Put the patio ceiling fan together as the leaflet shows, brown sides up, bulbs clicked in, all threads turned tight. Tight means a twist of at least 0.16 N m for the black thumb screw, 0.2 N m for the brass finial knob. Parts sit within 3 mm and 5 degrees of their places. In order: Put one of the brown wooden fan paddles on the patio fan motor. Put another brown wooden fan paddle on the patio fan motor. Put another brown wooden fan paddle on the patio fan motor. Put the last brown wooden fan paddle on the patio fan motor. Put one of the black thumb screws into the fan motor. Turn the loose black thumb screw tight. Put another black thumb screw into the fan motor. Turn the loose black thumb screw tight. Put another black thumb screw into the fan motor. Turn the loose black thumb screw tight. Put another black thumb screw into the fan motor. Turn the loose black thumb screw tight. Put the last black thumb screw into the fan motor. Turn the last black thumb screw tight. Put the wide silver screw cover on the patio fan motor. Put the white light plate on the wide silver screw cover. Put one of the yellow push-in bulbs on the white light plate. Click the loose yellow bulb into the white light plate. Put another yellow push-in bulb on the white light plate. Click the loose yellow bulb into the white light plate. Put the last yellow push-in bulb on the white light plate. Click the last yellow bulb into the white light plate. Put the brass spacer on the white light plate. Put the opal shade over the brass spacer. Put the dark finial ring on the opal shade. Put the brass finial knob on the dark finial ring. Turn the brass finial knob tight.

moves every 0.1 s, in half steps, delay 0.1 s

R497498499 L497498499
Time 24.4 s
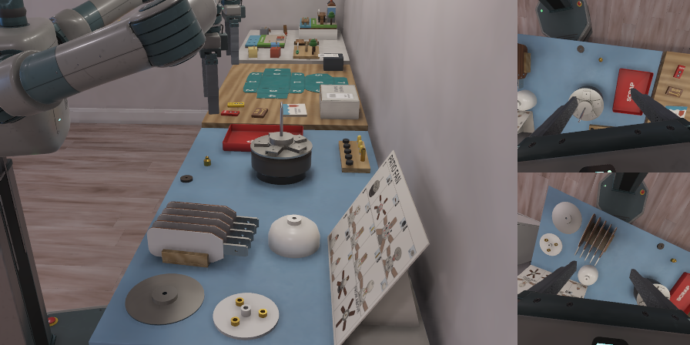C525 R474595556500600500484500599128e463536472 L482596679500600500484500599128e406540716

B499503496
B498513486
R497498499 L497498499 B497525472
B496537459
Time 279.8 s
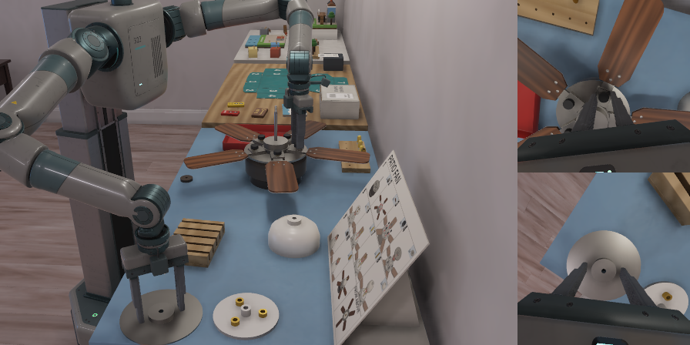C525 R447688474500600500591500541079e369592495 L534658639500600500538500407033e533556717

L498498501500350500500
L498498501500382500500
L499498503500430500467
L499498503500502500500
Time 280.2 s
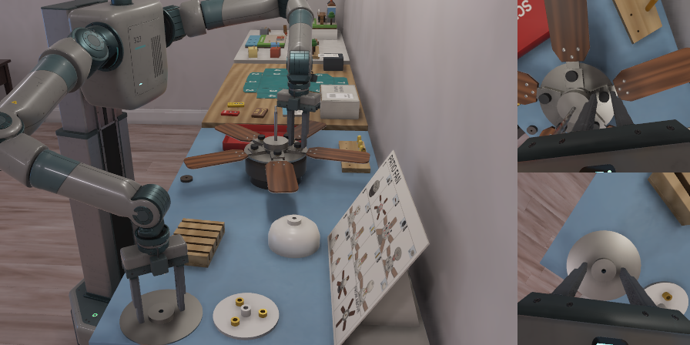C525 R447688474500600500591500541079e369592495 L534658639500600500591500459033e533555716

L497498504500570500500e500502496
L497498504500618500500
L497498504500640500500
L497498504500648500500
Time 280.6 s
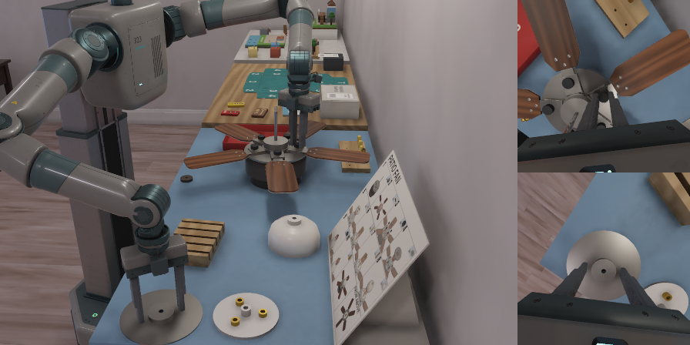C525 R447688474500600500591500541079e369592495 L534658639500600500571500429023e533555716

L499498503500650500500e502510504
L499498503500650500500
L499498503500650500500
L499498503500650500500e501506497
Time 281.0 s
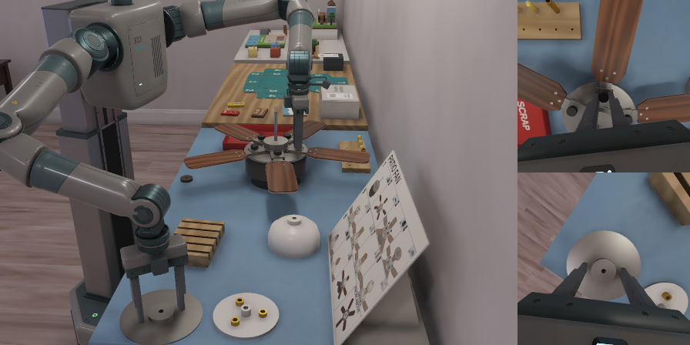C525 R447688474500600500591500541079e369592495 L534658639500600500494500400023e533557717

L498498501500652500500
L498498501500652500500
L498498501500652500500
L498498501500650500500e501508497
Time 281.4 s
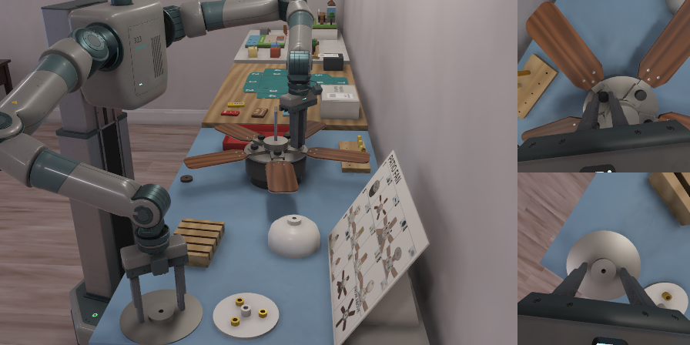C525 R447688475500600500591500541079e369592495 L534658639500600500421500439023e533558718

L497498499498650501500
L497498499498650501500
L497498499498650501500e501506497
L496498500498652501500
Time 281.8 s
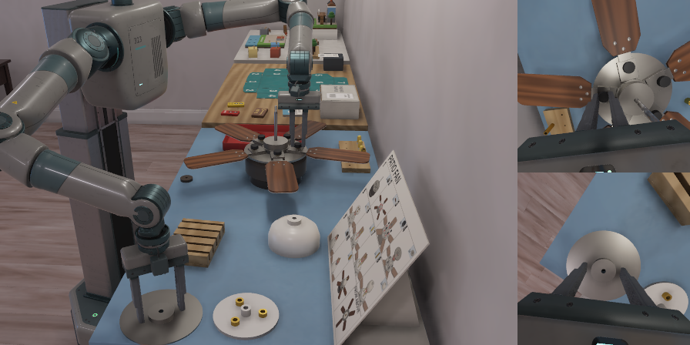C525 R447688475500600500591500541079e369592495 L535658639500600500402500519023e533559719

L496498500498652501500
L496498500498652501500
L496498500498650501500e501510497
L494498501498650501500
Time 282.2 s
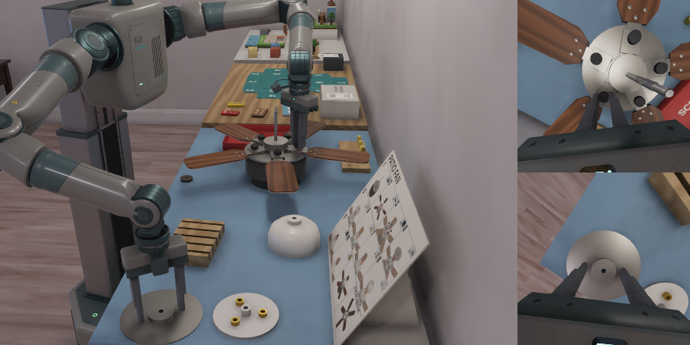C525 R447688474500600500591500541079e369592495 L535658639500600500450500586023e533560719

L494498501500650500500
L494498501500652500500
L494498501501652502500e501504497
L494498501501652502500
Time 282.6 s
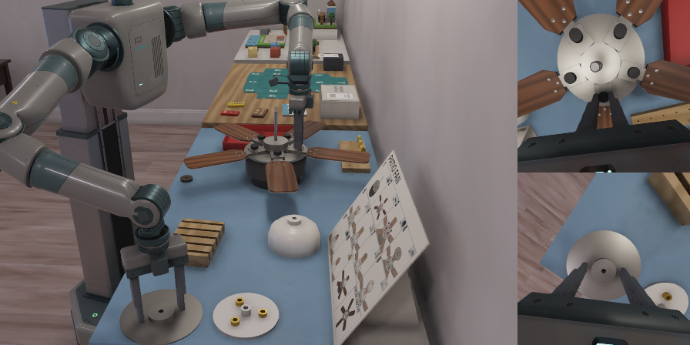C525 R447688474500600500591500541079e369592495 L535658639500600500532500595023e533561719

L495498503501650502500
L495498503501650502500
L495496503500630500500e500502496
L495496504500586500500
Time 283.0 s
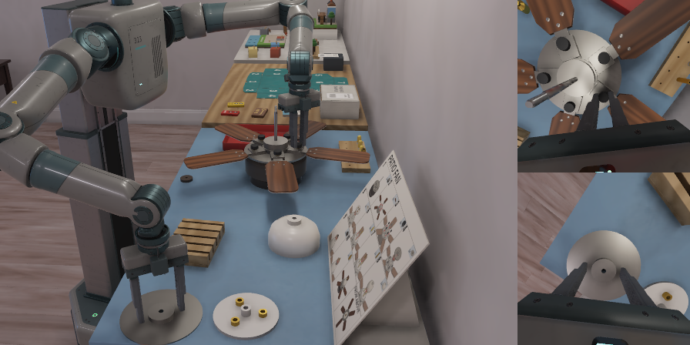C525 R447688474500600500591500541079e369592495 L535658639500600500592500539023e533562719

hold
hold
hold
hold
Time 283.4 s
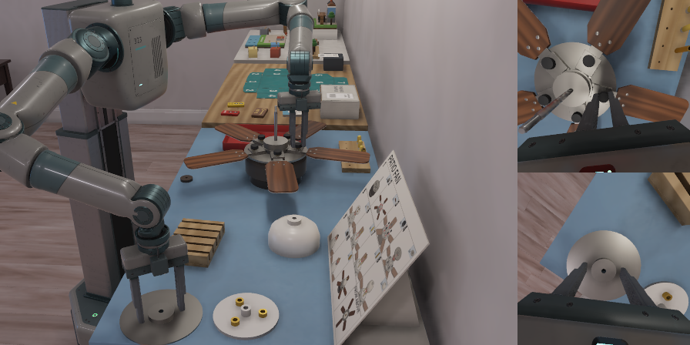C525 R447688474500600500591500541079e369592495 L535658639500600500599500513023e533562719

hold
hold
R498498501500500500460 L495496504500452500510
R498498501500500500460 L495496504500404500500
R499498503500500500460 L497498504500368500500e500496491
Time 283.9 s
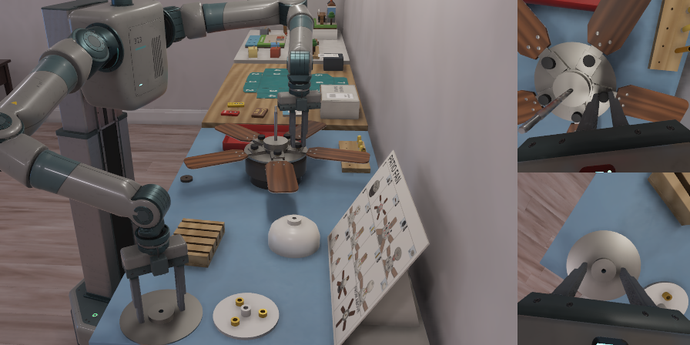C525 R447688474500600500591500541079e369592495 L535658639500600500598500518033e533562720

R499498503500500500490 L499500503501354502500
R499498503500500500490 L501500502501352502500
R499496503500500500490 L499498503500350500500
R499478503 L498498501500350500500e500498496
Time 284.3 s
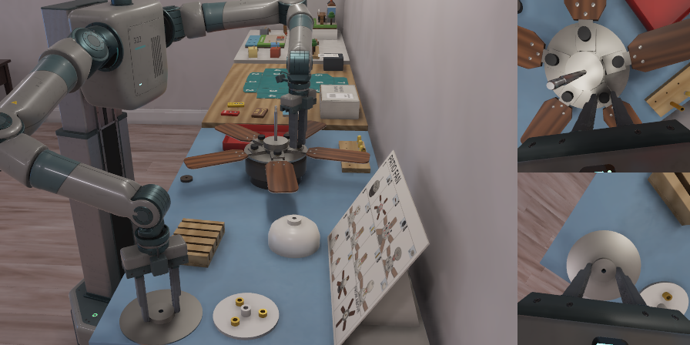C525 R447688474500600500591500541057e369592495 L534658639500600500558500581033e533561719

R499450503 L498498501500350500500
R503420507500498500500 L499498503500350500500
R509400518500494500500 L499498503500348500500e500496496
R525396544500486500500 L499498503500348500500
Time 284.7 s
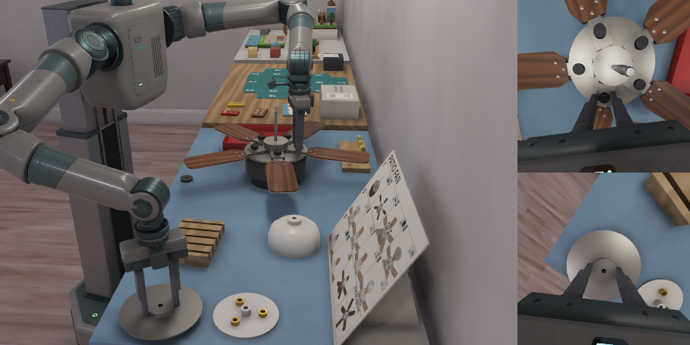C525 R447682474500600500591500541057e368589495 L534658639500600500478500597033e533561719

R546402574500476500500 L499498503500348500500e499490494
R562412599500468500500 L499500503500350500500
R573422614500462500500 L499498503499350498500
R577428621500460500500 L499498503499350498500
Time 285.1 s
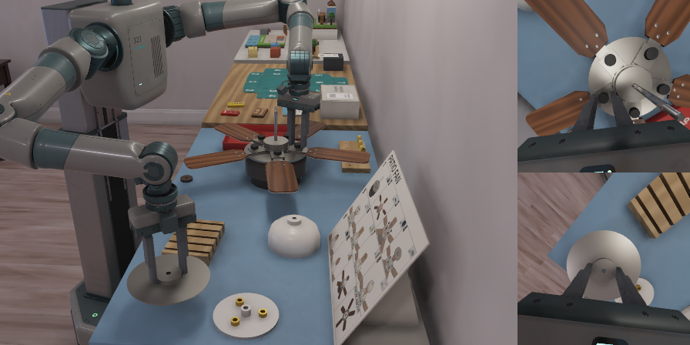C525 R453666484500600500586500551057e370587494 L534658639500600500412500547033e533559718

R578434624500458500500e585524498 L499498503499350498500e499496494
R579436626502458499500 L499498503500350500500
R581438625502458499500 L499498503500350500500e499490494
R582442627502458499500 L499498503500348500500
